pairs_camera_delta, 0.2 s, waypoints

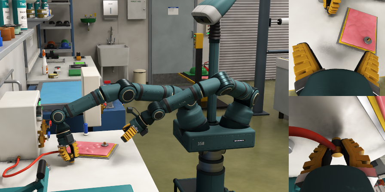R -340 282 1762, 30 95 5, 76 -26 60, 17. L -99 186 1791, -79 60 14, -1 -23 97, 87. Camera 717, 0 -97 -23

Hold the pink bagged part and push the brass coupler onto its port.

R: position x=+30 y=-43 z=+51 rotation rx=-7.6 ry=-5.9 rz=-0.3 grip=-13 | L: position x=-4 y=+2 z=+2 rotation rx=+0.0 ry=-0.3 rz=-0.4 grip=-40
